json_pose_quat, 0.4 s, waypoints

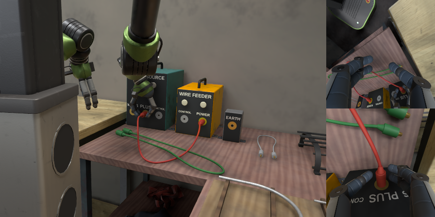R 682 -130 927, 19 3 -98, 28 95 9, 32, tips 0 -25 145, 12 23 147, -12 24 147. L 424 22 1024, 11 -18 -98, 86 51 0, 33, tips 0 26 145, 12 -24 147, -12 -24 147. Base. Camera -425 -260 1219, 97 4 -23, 5 -100 4
{"right": {"position": [0.682, -0.130, 0.927], "rotation": [0.094, 0.147, 0.984, 0.031], "gripper": 0.032, "thumb": [0.000, -0.025, 0.145], "index": [0.012, 0.023, 0.147], "middle": [-0.012, 0.024, 0.147]}, "left": {"position": [0.424, 0.022, 1.024], "rotation": [0.091, 0.490, 0.865, -0.051], "gripper": 0.033, "thumb": [0.000, 0.026, 0.145], "index": [0.012, -0.024, 0.147], "middle": [-0.012, -0.024, 0.147]}, "base": [0.000, 0.000, 0.000]}

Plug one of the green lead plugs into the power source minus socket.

{"right": {"position": [0.671, -0.129, 0.950], "rotation": [0.093, 0.134, 0.986, 0.032], "gripper": 0.033, "thumb": [0.000, -0.026, 0.145], "index": [0.012, 0.024, 0.147], "middle": [-0.012, 0.025, 0.147]}, "left": {"index": [0.012, -0.025, 0.146], "middle": [-0.012, -0.025, 0.146]}}
